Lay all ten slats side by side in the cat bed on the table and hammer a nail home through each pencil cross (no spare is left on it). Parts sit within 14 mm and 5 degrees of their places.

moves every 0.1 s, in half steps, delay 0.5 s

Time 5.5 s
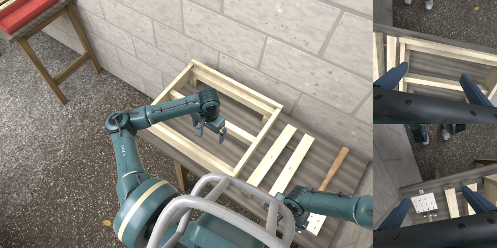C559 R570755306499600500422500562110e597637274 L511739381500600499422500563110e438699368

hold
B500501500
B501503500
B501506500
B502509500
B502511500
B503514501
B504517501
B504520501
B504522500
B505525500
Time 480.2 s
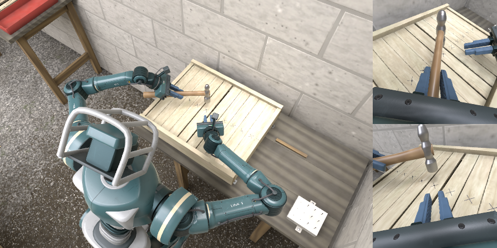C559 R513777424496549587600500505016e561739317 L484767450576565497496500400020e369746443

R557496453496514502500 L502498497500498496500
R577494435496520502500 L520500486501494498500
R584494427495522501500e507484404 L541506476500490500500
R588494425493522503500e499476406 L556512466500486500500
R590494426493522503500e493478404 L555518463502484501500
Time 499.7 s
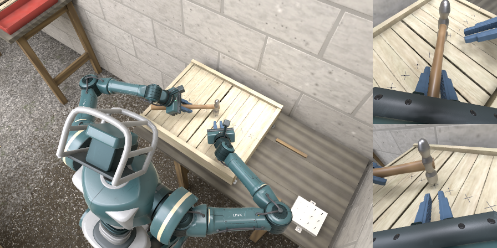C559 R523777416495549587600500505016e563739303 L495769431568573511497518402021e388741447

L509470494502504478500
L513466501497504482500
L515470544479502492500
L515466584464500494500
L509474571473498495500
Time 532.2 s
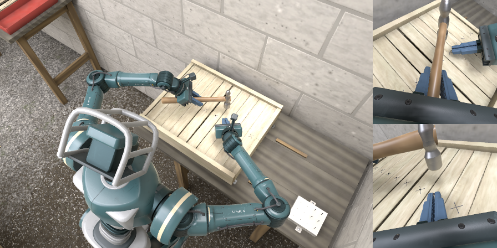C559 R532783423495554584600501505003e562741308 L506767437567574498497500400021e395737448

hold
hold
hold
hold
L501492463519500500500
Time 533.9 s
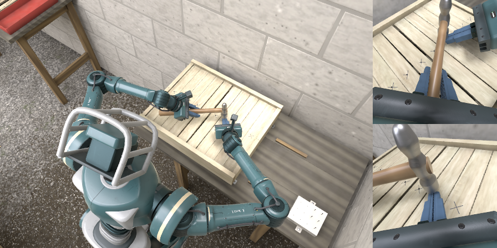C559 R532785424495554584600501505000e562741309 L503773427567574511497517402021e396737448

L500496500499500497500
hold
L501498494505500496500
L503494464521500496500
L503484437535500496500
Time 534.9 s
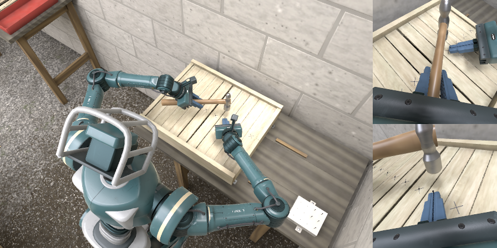C559 R532785424494554584600502506000e562741309 L506766430566575509497514401021e398733448

L501490498e505490499
Re500504504 L524424498e535450500
L533408499
L504492500
L468594502
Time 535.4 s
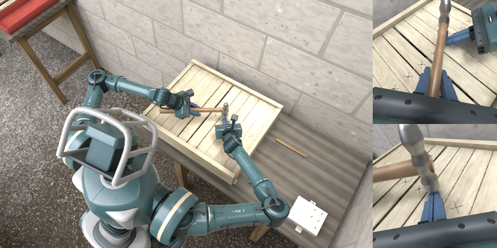C559 R532785424495554584600502505001e562741309 L502775427568573512497518402021e395739448

L470582503
L499498506496500500500
L516460535479500504500
L522454567464500502500
L517466557472498497500
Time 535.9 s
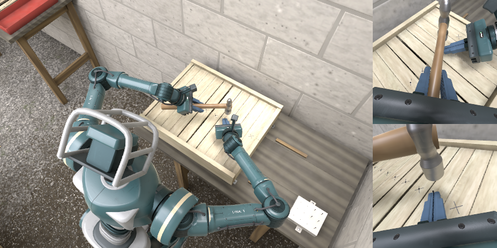C559 R532785424494553584600502505001e562742309 L503773427566574512497518402021e397736448

hold
hold
L500496500
L500496496503500495500
L502492462519500495500
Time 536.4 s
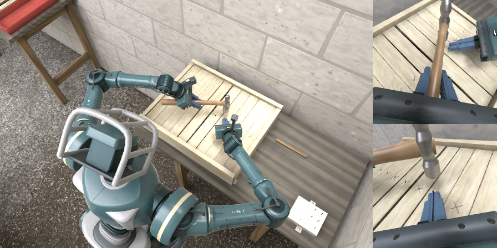C559 R532785424494554584600502505001e562742309 L506768437565576497496500400020e396736448

L504484432535500496500
L511460443528502496500e533460496
L511456478
L487530502
L463608503
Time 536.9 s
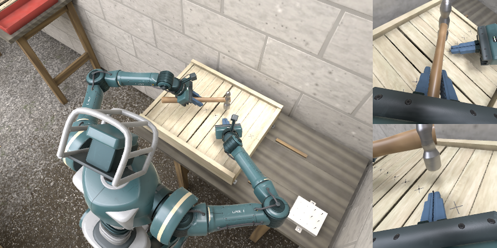C559 R532785424494554584600502505001e562742309 L506767434566575502497505400020e397735448

L468582502
L500490500
L527422498501500503500
L534404497e542446497
L504490500e500494500
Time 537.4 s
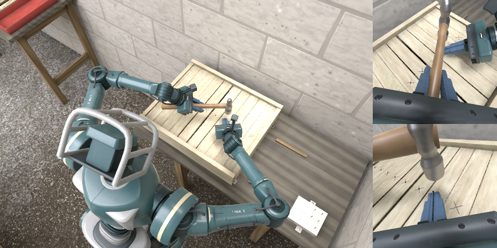C559 R532785424494553584600502505001e562742309 L503773427567574511497518402020e397735448

L467596504e460546501
L467588504e464544502
L497500505497502498500
L516460535481502505500
L522456567466500503500
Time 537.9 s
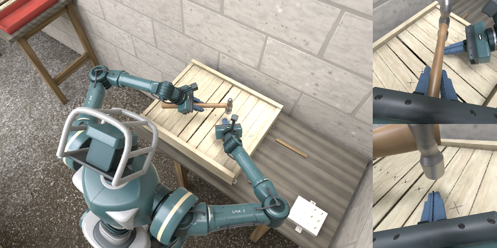C559 R532785424494553584600502506001e562741309 L507763427566574512497519402021e400730447

L515468556472498497500
L507486523
hold
L500496500
R498510499
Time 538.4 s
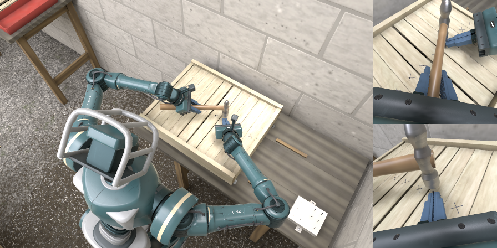C559 R532785424494553584600502505001e562742309 L505769434564577500495505400020e396734448

R498506499 L500498500500500496500
R498502499497500501515 L502498501
R498500499
hold
hold
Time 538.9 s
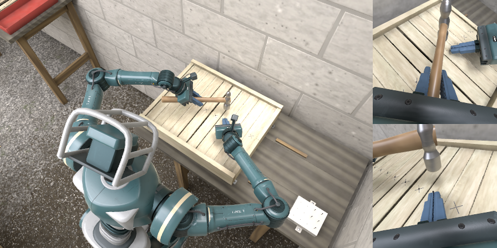C559 R532785424495554584600502505001e562742309 L506767437565576497496500400020e396734448

R501498498
R501494487
R502488471e503488472
R504480455504500498500e503488453
R506472448508500498500e502492436
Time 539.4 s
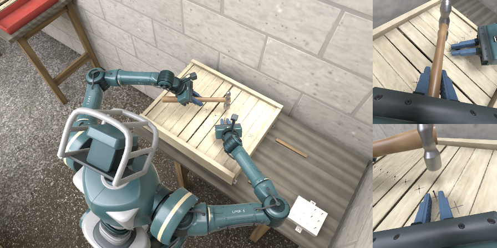C559 R532785424494554584600502505016e562741309 L506768437565576497496500400020e396734448

R504472447510500499500e499494432
R503474453508500498500
R501484472505500499500
R501494491
hold
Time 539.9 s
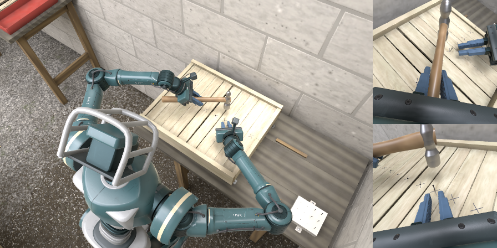C559 R533781415495552585600501505016e563739299 L506767437565576497496500400020e396734448

hold
L502494447519498495500
L506482401537498492500
L523432404530504481500
L527410451511506478500
L485520505500498512500
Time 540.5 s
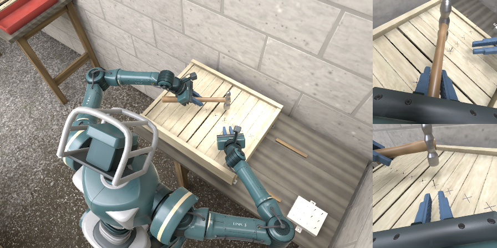C559 R533777409496549587600500505016e562739291 L506768437565576497496500400020e396734448

L444644531500492547500
L454626526498494529500
L491520504500502488500
L509472494500504477500e480500502
L517456492501504479500
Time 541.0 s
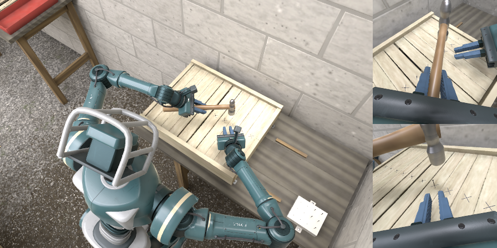C559 R533777409496549587600500505016e562739292 L509756421572569511497519402020e402728447

L536406482500504477500
L545376476500504477500
L499492497500498512500
L446638528500490547500e511516497
L453626528498494529500e493530500
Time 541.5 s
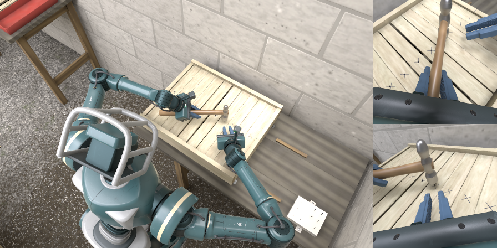C559 R533777409496549587600500505016e562739291 L503772425565575512497518402021e398733448

L490518505500502488500e473520502
L509470494500504477500
L513468501497502482500
L515470544480502490500
L515464584465502495500
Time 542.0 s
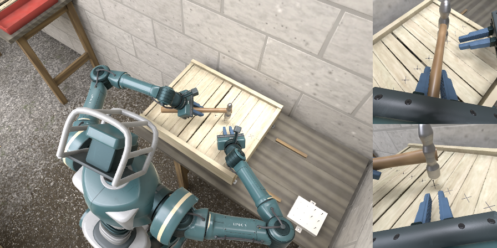C559 R533778409496549587600500505016e562739291 L503776425556582513497518402021e401732447

L509474573473498495500
L504488528490498494500
L500494500
hold
hold
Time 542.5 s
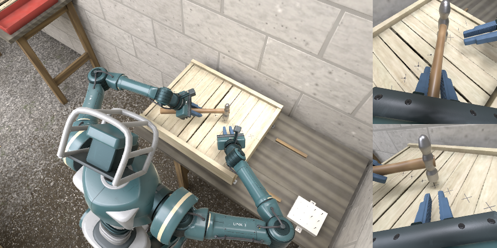C559 R533777409496549587600500505016e562739291 L505770430566575504496509400020e396733448

L500496500
L501496475
L504494432
L518452420498500487500
L541376452499502471500
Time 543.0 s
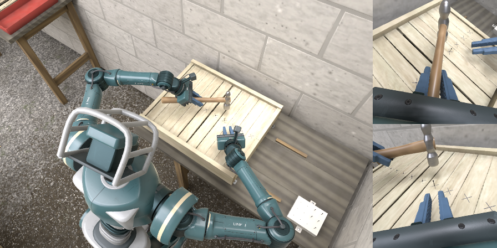C559 R533777409496549587600500505016e562739291 L506768437567575498496500400020e395734448

L516440489500500493500e518474497
L447640503501500552500e523508497
L423710503501500568500
L468572502500500523500
L510452499500500481500
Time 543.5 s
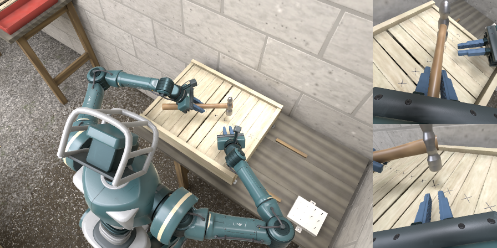C559 R533777409496549587600500505016e562739291 L510757425572569497496500400020e399730448

L520444498500500469500
R500500500 L514466499499500474500
L514464499499502478500
L526420499499500474500
L545370499499500467500e511464497
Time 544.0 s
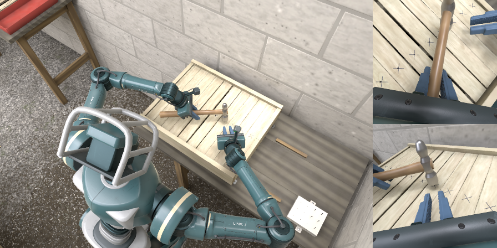C559 R533777409496549587600500505016e562739292 L503773425556583498496500400021e400732448

L520446498500500493500e518474497
L449646499502500555500e527516498
L425710504501500568500e524536498
L468570502499500521500
L508454498500500481500
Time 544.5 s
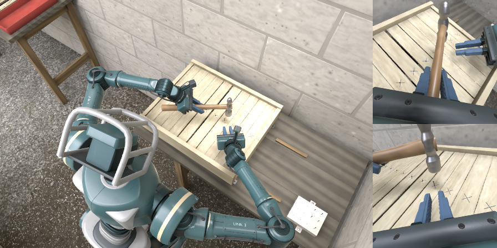C559 R533777409496549587600500505016e562739291 L510756425573568497497500400020e398730448

L518444497502500471500
L514466499499500474500
L513464501499502478500
L526422499498500476500
L546368498499500467500
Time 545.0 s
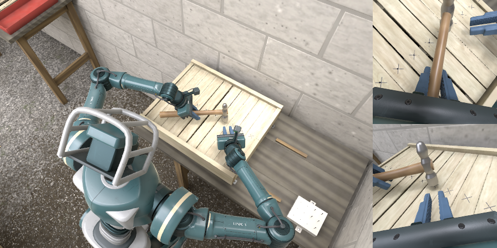C559 R533777409496549587600500505016e562739291 L503774425557582498497500400021e400732448

L522444499500500493500e515472498
L450646502503500553500
L425708504501500568500
L469568500499500521500
L508452498500500481500
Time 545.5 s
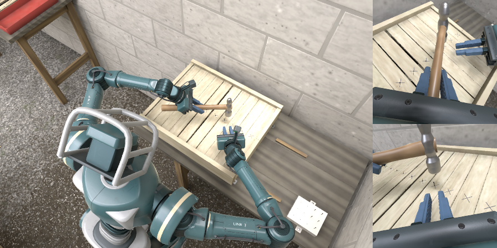C559 R533777409496549587600500505016e562739291 L510756425574568497497500400020e398730448

L518442497500500469500
L514464499499502474500
L513462498499502478500
L526422499501500475500
L548368499500500465500e513468498
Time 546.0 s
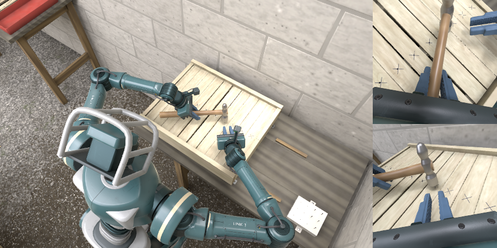C559 R533777409496549587600500505016e562739291 L503774425557582498497500400021e399732448

L522446499500500493500e515470498
L450648502500498554500
L422716504501498568500
L465578500500500516500
L508456498500502477500
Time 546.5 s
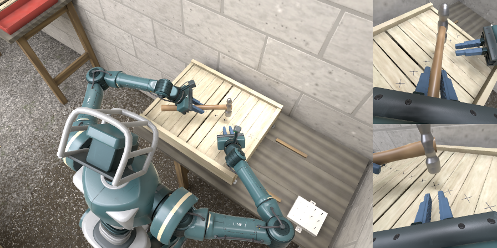C559 R533777409496549587600500505016e562739291 L510756425575567497496500400020e398730448

L524432498500502469500
L520450498500500477500
L507458500500500481500
L498468499
L496484500500500493500
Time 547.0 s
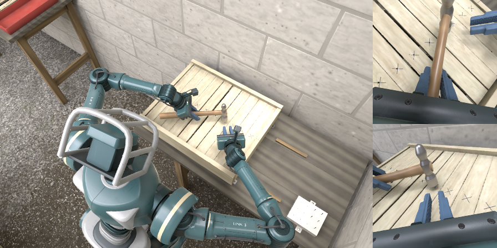C559 R533777409496549587600500505016e562739291 L503775425560580498497500400021e398734448

hold
hold
L500496500
L519458500500500488500e510486499
L552392499499500471500e523466497
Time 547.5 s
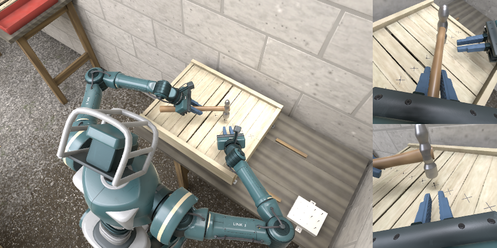C559 R533777409496549587600500505016e562739291 L505766425569572498496500400020e395733448

L531456500500500496500e530476497
L454654502501500557500e532522498
L425708504501500568500e524534498
L468572499499500521500
L509454496500500481500
L518442497500500469500
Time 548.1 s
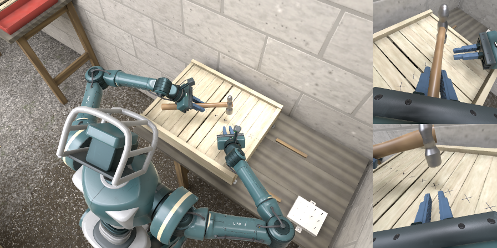C559 R533778409496549587600500505016e562739291 L511754425577564497497500400020e399729447

L513464498499502474500
L512462500499502478500
L528422501499500474500
L548368499500500465500
L522446499501500494500e520476498
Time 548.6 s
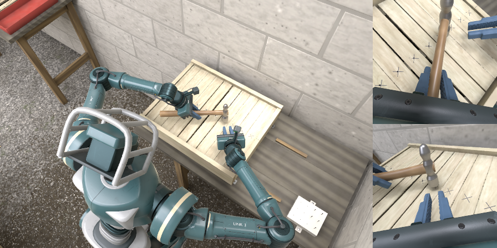C559 R533777409496549587600500505016e562739291 L504774425561579498497500400021e398733448

Re501498498 L451644500502500555500e524508498
L423708503501498568500e522528499
L467572501498500522500
L508452498500502481500
L518444497499502471500
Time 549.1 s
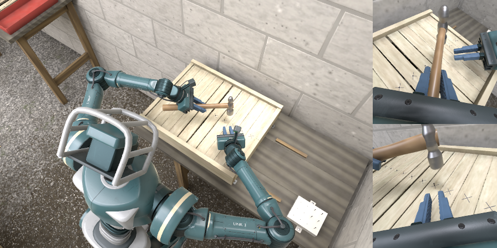C559 R533777409496549587600500505016e562739291 L512754425577564498496500400020e399730448

L514464499499502474500
L513462498499500478500
L526420499499500474500
L548366499500500465500e513470498
L522444499500500493500e518472497
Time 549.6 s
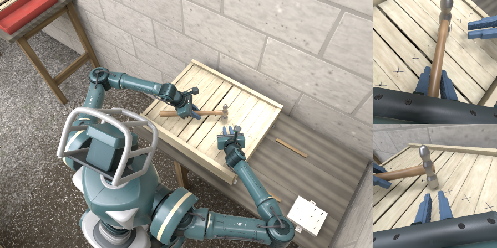C559 R533777409496548587600500505016e562738292 L504774425561579498497500400021e398733448

L451646500500500554500e524512498
L424710505501500568500e522534499
L467570501501500522500
L507458497500500481500
L520446498500500469500
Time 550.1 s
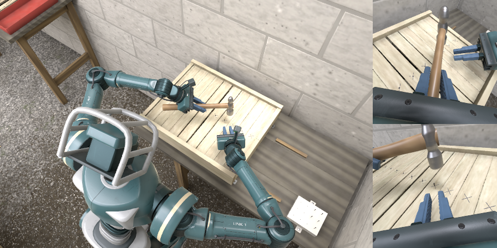C559 R533777409496549587600500505016e562739292 L512754425577563498497500400020e398729448

L514468499499500474500
L513462498499500478500
L527418498498502476500
L548362499499502467500
L523442500500500493500e520476498
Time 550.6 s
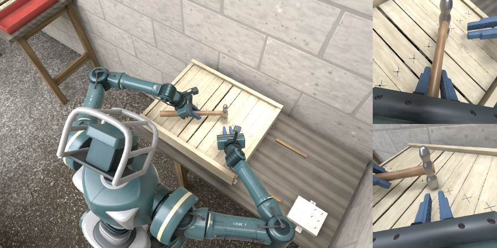C559 R533777409496548587600500505016e562738292 L504774425562578498497500400020e397733448

L451644500503498553500e523506497
L422714504502498567500
L464580502500500516500
L505458499498502476500
L523434497500502469500
